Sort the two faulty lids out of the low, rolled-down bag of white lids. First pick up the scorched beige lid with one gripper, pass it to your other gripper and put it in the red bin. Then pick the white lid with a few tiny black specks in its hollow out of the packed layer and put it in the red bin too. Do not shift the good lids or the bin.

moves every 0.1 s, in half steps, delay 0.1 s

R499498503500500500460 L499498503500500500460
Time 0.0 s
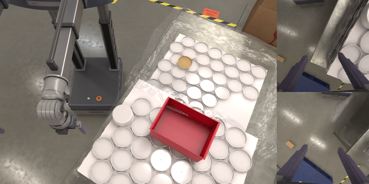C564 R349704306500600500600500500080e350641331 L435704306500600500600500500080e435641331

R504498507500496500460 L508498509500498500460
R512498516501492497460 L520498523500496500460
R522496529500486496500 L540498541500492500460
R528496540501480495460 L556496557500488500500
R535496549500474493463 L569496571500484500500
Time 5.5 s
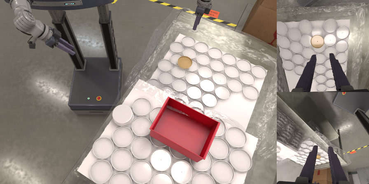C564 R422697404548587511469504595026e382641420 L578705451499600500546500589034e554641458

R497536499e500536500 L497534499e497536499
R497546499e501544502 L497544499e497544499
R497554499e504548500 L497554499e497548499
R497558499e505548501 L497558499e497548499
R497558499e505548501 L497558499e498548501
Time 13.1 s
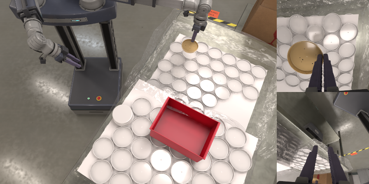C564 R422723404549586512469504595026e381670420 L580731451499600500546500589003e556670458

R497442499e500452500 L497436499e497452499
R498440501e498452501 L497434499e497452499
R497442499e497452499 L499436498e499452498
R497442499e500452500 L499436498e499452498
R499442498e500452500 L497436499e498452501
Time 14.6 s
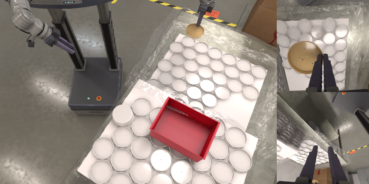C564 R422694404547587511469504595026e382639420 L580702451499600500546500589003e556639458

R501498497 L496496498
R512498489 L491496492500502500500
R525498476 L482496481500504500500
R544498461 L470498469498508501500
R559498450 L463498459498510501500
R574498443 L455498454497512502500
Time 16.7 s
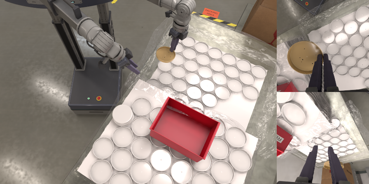C564 R503694375548587510471505596026e455639387 L542702408492599494576510564003e526639426

R589498513 L456496456497512502500
R570496522 L463496464497510502500
R547496521 L473496474
R530496515 L481496483498504501500
R514496508
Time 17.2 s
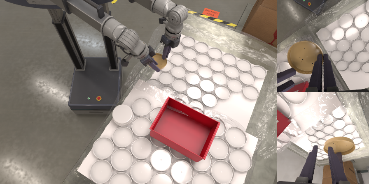C564 R523694378548587510471505596026e474639389 L533701398489599492582513556003e520639418

hold
L497496499
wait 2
R497498499
hold
R496502498499500505500
R495508496499498510500
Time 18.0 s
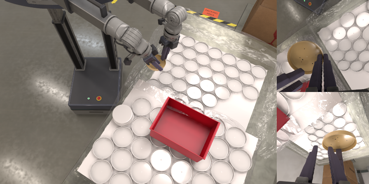C564 R526694380548587510471505596026e476639389 L531701396489599492582514555003e519639417

R495512496496498514500
R495514496496498516500
R495514499495498519500
R496512500494500517500
R498508501495502515500
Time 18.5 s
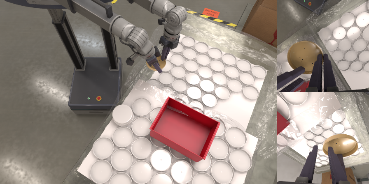C564 R525697379538592508470504595026e482639389 L531701396489599492582514555003e519639417

R497504499497500511500
R497502499499500505500
hold
hold
R498496501500500500474
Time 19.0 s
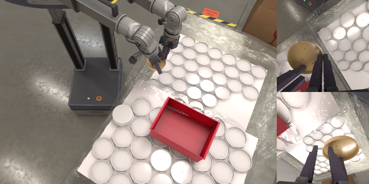C564 R525699379529595505470505595026e486639391 L531701396489599492582514555003e519639417

hold
hold
hold
hold
hold
hold
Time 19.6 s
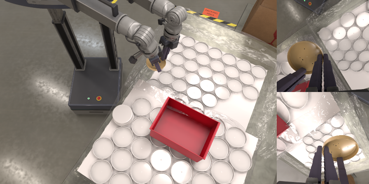C564 R525699379529595505470504595004e486639391 L531701396489599492582514555003e519639417

hold
hold
hold
L498498501499502498523
hold
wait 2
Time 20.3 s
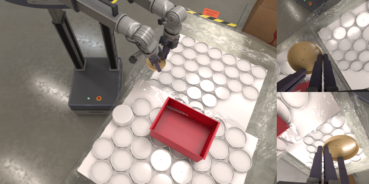C564 R525699379530595504470505595004e486639391 L531701396489599492582514555003e519639418

hold
hold
hold
hold
L498496501499500503500
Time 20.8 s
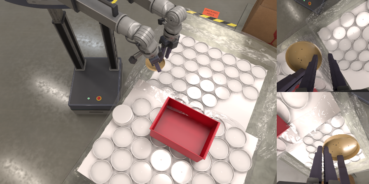C564 R525699379529595505470505595003e486639391 L531701396489599492583513555026e519639418

L498494501495500507500
L500490500489500513500
L498486501485500518500
R497496499498500497500 L503480505484500523500
R498492497496502493500 L510476510482500524500
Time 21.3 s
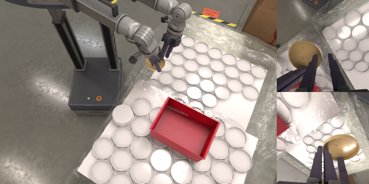C564 R525699379529595505470505595003e486639391 L531700396479597484581526553026e523639421

R498488489492506486500 L535478524486500520500
R500482484489508481500 L565486541
R500474477485510474500 L591494549
R501468469483512471500 L600498546502498499500
R503464461485514470500 L604500539503496498500
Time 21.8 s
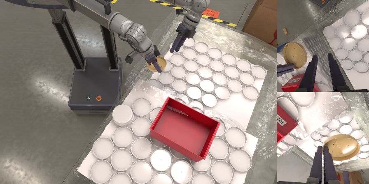C564 R526695375544590494477517596003e479639393 L546697405469592476577539551026e541639431

R504460451485516470500 L608502535505496497500
R507460440484520472500 L609504532507494496483
R510462425484526477500 L609504532507492496500
R512470410488530484500 L608504530508490493500
R513480395492534491500 L610504526511488491500
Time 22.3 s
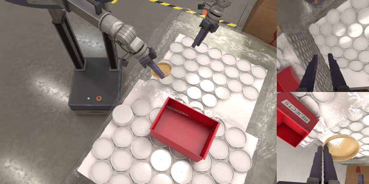C564 R528688362559577477497532595003e471639393 L571698413471593479575536556026e565639436

R515490387498536497500 L611506524513486490500
R515498387500536500500 L613506520515484489500
R514502388501534502500 L613508520514482488500
R514504388504534502500 L615506519515480487500
R512506396505532504500 L615504514514478485500
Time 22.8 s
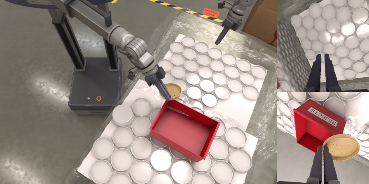C564 R533686332551574456528533590003e480639378 L603701420482598487569522569008e587639436

R512506412505528504500 L614502510516476484500
R509504435505520504500 L606500508516476484500
R503502457502514503500 L591498505514478485500
R498498476501508502500 L568496502511484487500
R498496492500504500500 L545494502507488489500
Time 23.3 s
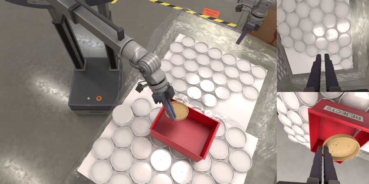C564 R536688314539577450544532584003e492639363 L629702422496600498555504583008e606639432

L523494500
L509494499
hold
L498494501
hold
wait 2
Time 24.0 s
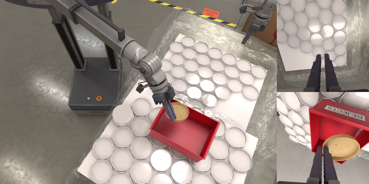C564 R536688314539577450545532584003e492639362 L634702422500600500552500585008e610639431

R496500500 L497498499
R496512500e502514499 L497508499e502514499
R497528499e503530498 L497526499e502530499
R498544501e505542497 L498542501e502542499
R498556501e509548495 L498554501e502548499
R498556501e508548493 L498556501e502548499
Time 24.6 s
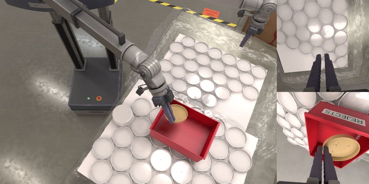C564 R536695314539578450545531584003e492644362 L634709422500600500552500585008e610644430

R497556499e506548494 L498556501e502548499
R497552499e505548497 L497556499e502548499
R497552499e503548498 L497556499e502548499
R498548501e503546501 L497552499e502546499
R498538501e499548505 L498542501e502548499
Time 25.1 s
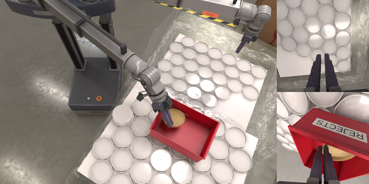C564 R536708314538579451544531584003e493657361 L634721422500600500552500585008e610657430

R498520501e499530505 L498524501e502530499
hold
hold
hold
hold
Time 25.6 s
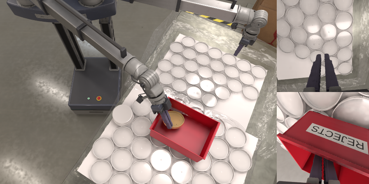C564 R536712314539577450545532584003e492663362 L634726422500600500552500585008e610663430

R498498501500500500513
hold
hold
hold
hold
R497490499496500498500
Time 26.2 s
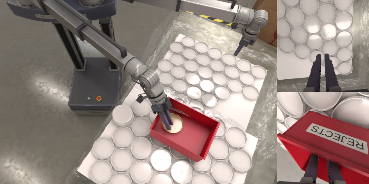C564 R536712314539578450545532584016e493663362 L634726422500600500552500585008e610663430

R499482498492500493500 L496494500500498500500
R501470497486500487500
R501458495479500484500 L496494500
R503446494475500480500 L496494500
R503436494472500479500 L495494499
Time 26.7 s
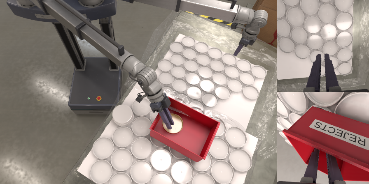C564 R536707313544570444547536581016e490663365 L634726422499600500551500586008e610663430

R490440515475500480500 L495494499500498500500
R474452547480500486500
R456466576487500489500
R447478588
R437486590496500498500
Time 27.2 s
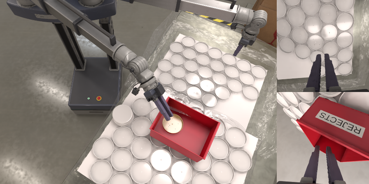C564 R533696320553552432553543573016e480663379 L634726422499600500551500586008e610663430

R434490589497500499500
R425494583499500498500
R418494570
R406496552
R395498538502502499500
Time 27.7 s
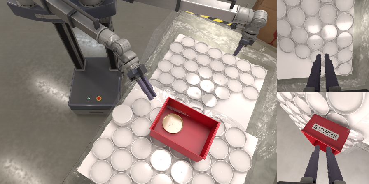C564 R515694341554549431554543572016e462663400 L634726422499600500551500586008e610663430

R391500526503504498500
R389502523507506496500
R388504519509510495500
R388506519510512494500
R387508517512514493500
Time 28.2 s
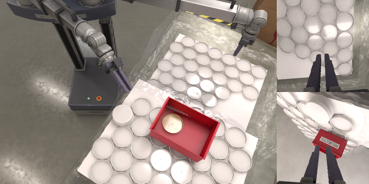C564 R488695349552550431558539572016e437663409 L634726422499600500551500586008e610663430

R386508515514514492500
R387510512514516492500
R386512511516518491500
R385512509516520491500
R385514509516520488500
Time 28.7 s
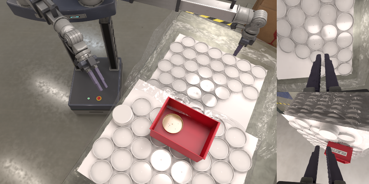C564 R460697352547554430569527567016e414663415 L634726422499600500551501586008e610663430

R387514508517522490500
R386516506517524490500
R386516506517526490500
R386516506517526490500
R396516505516524491500
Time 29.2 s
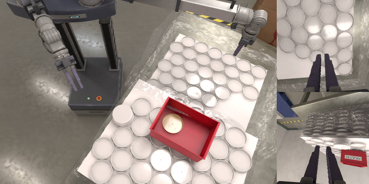C564 R432701354539561431583510555016e394663418 L634726422499600500551501586008e610663430

R410512501512522493500
R433510500509516495500
R454506501507512496500
R475504501
hold
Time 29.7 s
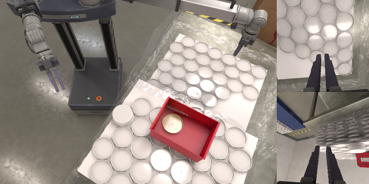C564 R412704354531566431591500542016e382663420 L634726422499600500551500586008e610663430

hold
hold
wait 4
R498500501 L498498501
R498506501 L498504501
R497518499e502518499 L497514499e497518499
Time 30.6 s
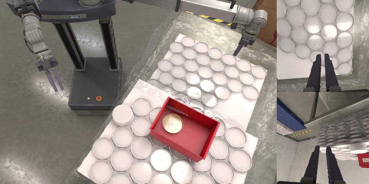C564 R411705354531566431591500541016e381663420 L634726422499600500551500586008e610663430

R497532499e502532499 L497528499e497532499
R497544499e503542498 L497540499e497542499
R497554499500500500500e502548496 L498550501e498548501
R499562498e505548493 L498558501e498548501
R499556498e504548495 L497556499e497548499
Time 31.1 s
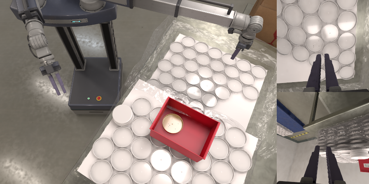C564 R411715354530567432591500541016e382672420 L634736422499600500551500586008e610672430

R498554501e502548499 L497558499e497548499
R497552502e501548502 L497556499e499548498
R497554499e502548499 L498558501e500548500
R497552499e502548499 L498556501e500548500
R497554499e502548499 L497558499e500548500
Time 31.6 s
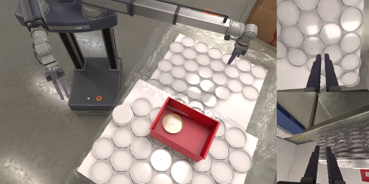C564 R411728354530568433591500541016e382684419 L633748422499600500551500586008e610684430

R498552501e500548500 L497556499e499548498
R497552499e502548499 L497556499e499548498
R497554499e502548499 L500558500e500548500
R497552499e502548499 L500556500e500548500
R498552501e502548499 L498556501e500548500
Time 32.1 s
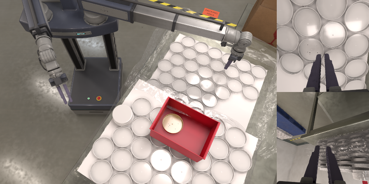C564 R411740354530568433591500541016e382697419 L633761422499600500551500586008e610697430

R498548501e501548502 L497554499e497548499
R497540499e500548504 L497544499e497548499
R497530499e499536503 L497532499e499536498
Re501518502 L498514501e497518499
hold
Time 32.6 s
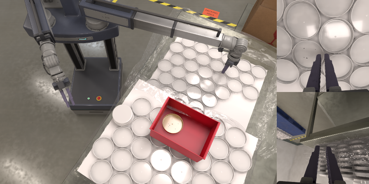C564 R411750354530566431591500541016e382708420 L633772422499600500551500586008e610708430

hold
hold
hold
L499496498
hold
L499496498
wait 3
R498500501 L497498499
R500502500 L497500499
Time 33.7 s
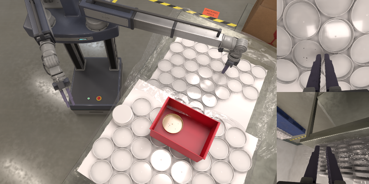C564 R411750354530566431591500541016e382709420 L634772422499600500551500586008e610709430

R499504498 L498502501
R497506499 L500502500
R497508499 L500504500
R498508501 L497506499
R497508499 L497506499
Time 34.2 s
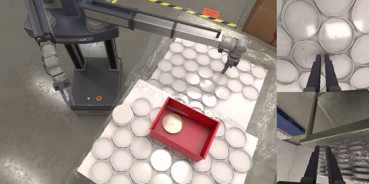C564 R411752354530566432591500541016e382710420 L634773422499600500551500586008e610710430

R497508499 L497506499
R497508499 L498506501
R498508501 L498506501
R498508501 L498506501
R498508501 L499504498
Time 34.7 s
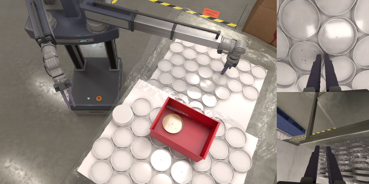C564 R411754354530566431591500541016e382713420 L634776422499600500551500586008e610713430

R497506499 L499504498
R499504498
L498500501
hold
R498500501
